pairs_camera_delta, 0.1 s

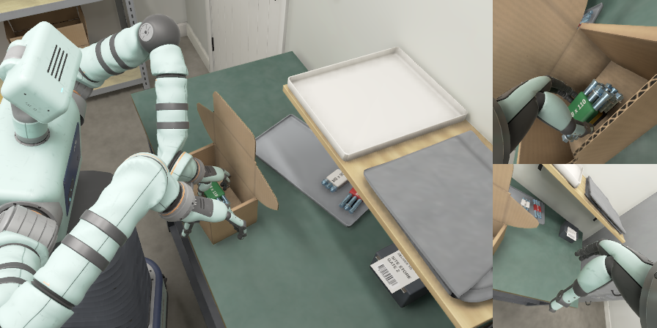R -61 123 829, -1 64 77, 100 -4 5, 81, tips 13 -10 103, 18 89 104, 3 90 105. L -85 70 1192, -7 55 83, -85 40 -34, 52, tips 13 -7 105, 18 -71 106, 4 -71 106. Base. Camera 1856, 1 -64 -77

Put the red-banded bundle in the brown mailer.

L: position x=+0 y=-4 z=-4 rotation rx=-0.2 ry=+0.2 rz=-0.1 grip=-1 thumb thumb_x=+0 thumb_y=-1 thumb_z=+0 index index_x=+0 index_y=+0 index_z=+0 middle middle_x=+0 middle_y=+1 middle_z=-1 | base forward=+0 left=+0 turn_left=+0.0
